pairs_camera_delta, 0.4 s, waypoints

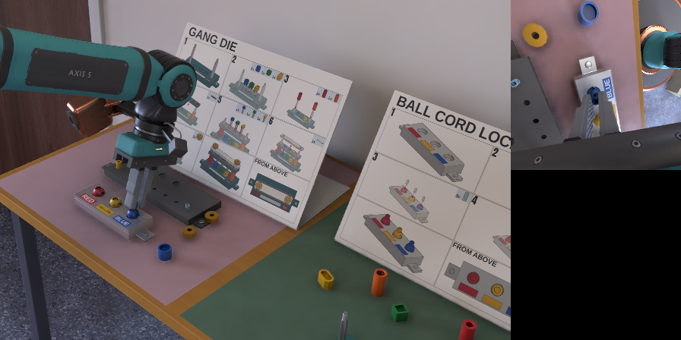R -211 53 1355, -27 92 28, -60 6 -80, 9. Camera 837, 3 -84 -54

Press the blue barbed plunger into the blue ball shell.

position x=+0 y=+1 z=+0 rotation rx=+1.7 ry=+0.7 rz=-1.0 grip=-9
